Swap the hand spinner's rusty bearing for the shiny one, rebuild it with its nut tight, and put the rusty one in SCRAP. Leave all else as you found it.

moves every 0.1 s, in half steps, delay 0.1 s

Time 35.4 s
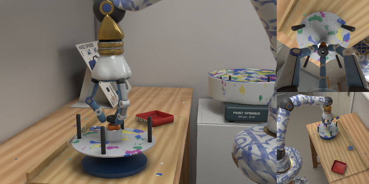C511 R483553447500600500600500509030t500477646i520512647m480512646e561468445

R500500500500494500500t500518491i475486485m523487486
R500500500500456500500t500516492i477487486m521488487
R500498500500414500500
R500498500499396502500t500517491i477486485m523488486
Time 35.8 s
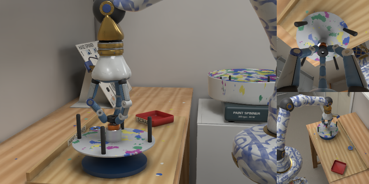C511 R484553447500600500595500532025t500479645i517511645m482509645e561468445

R501498498499394502500t500520489i474483482m527486483
R501498498500394500500t500523487i471481478m530484479
R500498500500394500500t500525486i468480476m532483477
R500498500497394501500i468480475m533483476
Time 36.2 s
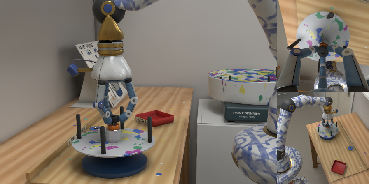C511 R483553447500600501542499591024t500480645i517511645m482509645e560466451

R500498500497394501500t500525486
R500498500500394500500
R500498500500394500500i469480476
R500498500497394501500t500524486m533484476
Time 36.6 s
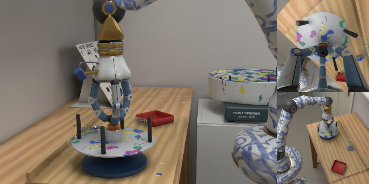C511 R483553447500600501463500593024t500480645i517511645m482509645e560465455

R500498500497394501500
R500498500500392500500
R500498500500392500500
R500498500498394499500
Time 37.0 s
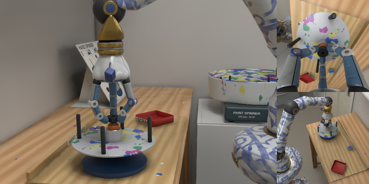C511 R483553447500600500407500536024t500480645i517511645m482509645e559464460

R500498500498394499500
R500498500499394502500i470479476m533484477
R500496500499394502500
R500498500500394500500
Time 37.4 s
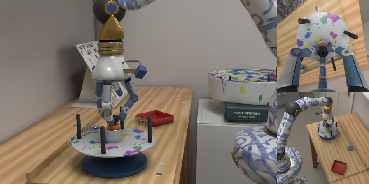C511 R483553447500600500410500457024t500480645i517510645m482510645e558464464

R500498500500392500500
R500496500498394499500
R500498500498394499500
R500498500499394502500
